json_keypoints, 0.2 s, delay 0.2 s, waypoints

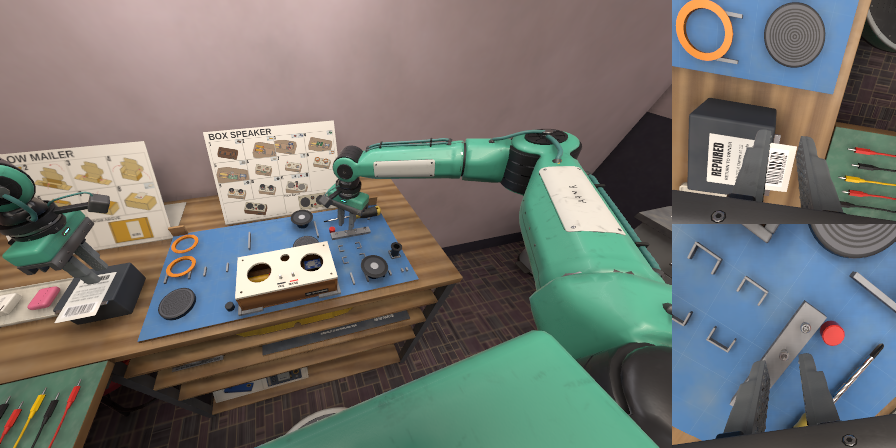R 623 -223 62, 0 1 -100, 76 65 1, 24. L 538 343 181, -1 0 -100, -100 8 1, 22. Base. Camera 133 -25 573, 68 -23 -70, -32 -95 0
{"right": {"points": [622.7, -223.4, 182.5, 606.0, -237.1, 62.4, 639.7, -208.2, 62.6]}, "left": {"points": [539.0, 342.6, 300.7, 517.0, 344.2, 181.0, 558.6, 340.9, 180.5]}, "base": [0.0, 0.0, 0.000]}

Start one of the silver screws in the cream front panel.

{"right": {"points": [622.2, -223.7, 170.2, 605.6, -237.3, 50.1, 639.2, -208.5, 50.3]}, "left": {"points": [538.1, 342.3, 300.6, 517.3, 344.5, 180.6, 558.9, 341.0, 180.6]}}
